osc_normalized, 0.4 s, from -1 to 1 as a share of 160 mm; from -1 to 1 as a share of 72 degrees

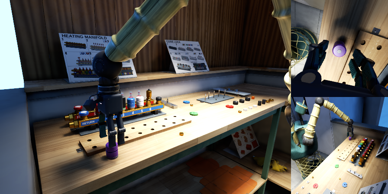R 697 -224 955, 0 0 -100, 62 -79 0, 66. Base. Camera 555 282 1218, 6 -97 -25, -100 -6 0

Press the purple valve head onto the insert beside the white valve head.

[-0.001, 0.005, -0.019, 0.000, 0.000, 0.000, -0.17, 0.000, 0.000, 0.000]
